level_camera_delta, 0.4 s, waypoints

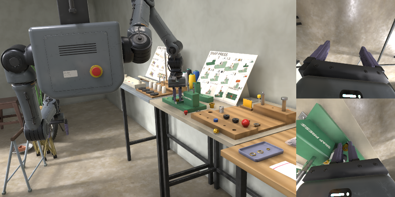R 136 417 1475, -1 100 0, -100 -1 7, 19. L -583 595 1513, 0 100 0, -98 0 -19, 94. Base. Camera 1268, -2 26 96, 100 7 0

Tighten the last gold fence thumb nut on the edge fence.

R502500501500515499481 L501500500 B500500500
